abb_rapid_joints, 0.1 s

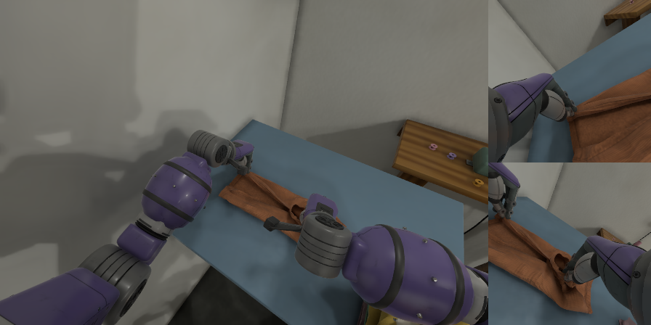R joints 60 39 -76 126 0 -98 98, 423 -107 49, 16 3 -99, 92 -38 14, 0, tips 13 40 125, 21 49 125, 4 52 126, -13 48 122. L joints 47 10 -23 88 20 -65 2, 579 67 35, 7 -8 -99, -93 36 -9, 0, tips 13 -44 123, 22 -48 125, 3 -53 127, -13 -48 122. Torso joints 460. Base. Head 8 48. Camera 151 11 545, 66 9 -74, 14 -99 0
T_ROB_R: MoveAbsJ [59.7,39.0,-76.4,125.5,-0.3,-97.7,98.1], vmax, fine, tool0;
T_ROB_R: g_MoveTo 0.0;
T_ROB_R: Set_thumb [12.7,40.4,124.9];
T_ROB_R: Set_index [21.2,49.1,125.3];
T_ROB_R: Set_middle [3.8,52.3,126.1];
T_ROB_R: Set_ring [-12.7,48.3,121.8];
T_ROB_L: MoveAbsJ [47.4,10.1,-22.6,88.3,20.3,-65.1,2.4], vmax, fine, tool0;
T_ROB_L: g_MoveTo 0.0;
T_ROB_L: Set_thumb [12.7,-44.3,123.4];
T_ROB_L: Set_index [22.0,-48.4,125.1];
T_ROB_L: Set_middle [3.1,-53.1,127.1];
T_ROB_L: Set_ring [-12.5,-48.3,121.9];
Set_torso [460.3];
Set_base [0.0,0.0,0.0];
Set_head [8.0,47.9];

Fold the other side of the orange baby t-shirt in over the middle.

T_ROB_R: MoveAbsJ [59.7,39.1,-75.9,125.9,1.0,-97.9,97.9], vmax, fine, tool0;
T_ROB_R: g_MoveTo 16.2;
T_ROB_R: Set_thumb [14.7,24.4,124.9];
T_ROB_R: Set_index [21.2,68.1,126.3];
T_ROB_R: Set_middle [3.8,68.3,126.1];
T_ROB_R: Set_ring [-12.7,66.3,121.8];
T_ROB_L: MoveAbsJ [48.7,11.6,-24.7,88.1,21.4,-65.9,4.5], vmax, fine, tool0;
T_ROB_L: g_MoveTo 11.3;
T_ROB_L: Set_thumb [14.7,-27.3,124.4];
T_ROB_L: Set_index [21.0,-64.4,125.1];
T_ROB_L: Set_middle [4.1,-67.1,126.1];
T_ROB_L: Set_ring [-12.5,-66.3,122.9];
Set_base [0.0,0.1,0.0];
